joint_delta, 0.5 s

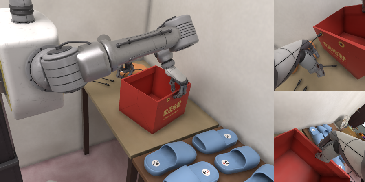R joints 99 27 -112 69 -95 83 -49, 681 -109 964, 0 0 -100, 36 -93 0, 4, tips 17 39 134, 25 60 136, 6 58 134, -11 55 132. L joints 15 20 -14 121 21 -89 30, 584 208 914, -2 -21 -98, -100 7 0, 16, tips 16 -28 122, 17 -74 123, 7 -47 80, -11 -44 71. Torso joints 782. Base. Camera -97 -794 1619, 51 66 -55, 82 -56 9

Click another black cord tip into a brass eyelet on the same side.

R500500500501500500499496t500517494i497487495m500496498r500497499 L481494371378422646396499t500499500i500502500m500500500r500500499 B500500500
